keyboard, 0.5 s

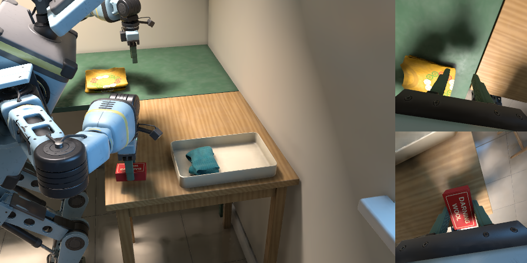R -195 701 939, 0 100 0, 6 0 -100, 49. L -265 599 1575, 1 100 2, 24 2 -97, 50. Base. Camera 756, 0 52 85, 100 0 0

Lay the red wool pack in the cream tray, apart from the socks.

R> d22 r31 w7 x5
